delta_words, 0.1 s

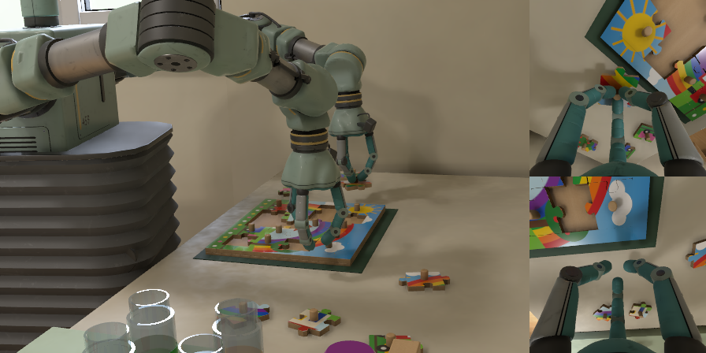R 62 378 1084, 1 100 1, 57 0 -82, 22, tips 0 -19 146, 16 9 147, -17 10 147. L 178 375 1468, 6 100 -7, -64 -2 -77, 7, tips 0 10 146, 10 -6 146, -10 -6 146. Base. Camera 439, -1 24 97, 100 5 0

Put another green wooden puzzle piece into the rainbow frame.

R left 7 near 90 cw 21 tipleft 1 open 1t500500500i500500500m500500500 L left 32 down 1 near 39 cw 17 tipleft 1 close 7t500492496i490505494m510506494 B500500500
